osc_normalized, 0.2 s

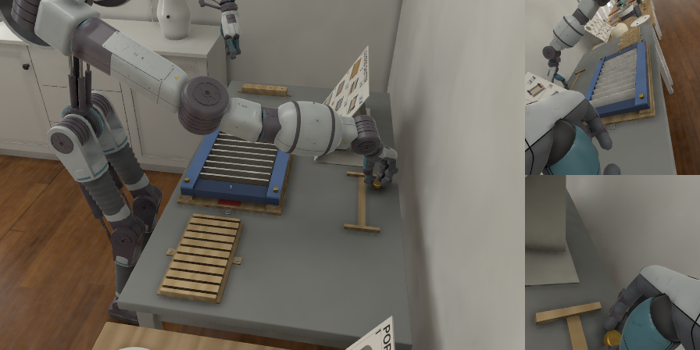R 922 -74 828, 1 0 -100, 71 70 0, 21, tips 22 35 153, 30 77 154, 6 76 155. L 345 433 991, 1 0 -100, -46 89 0, 11, tips 24 -36 133, 26 -81 135, 9 -54 92. Base. Camera 767 -1325 1736, -13 80 -59, 99 17 0

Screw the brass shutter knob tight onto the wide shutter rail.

[0.000, 0.000, 0.000, 0.000, 0.000, 0.000, 0.66, 0.001, -0.024, 0.001, 0.000, -0.015, 0.000, 0.000, 0.011, 0.003, 0.000, 0.000, 0.000, 0.000, 0.000, 0.000, 0.82, 0.000, 0.000, 0.000, 0.000, 0.000, 0.000, 0.000, 0.000, 0.000, 0.000, 0.000, 0.000]
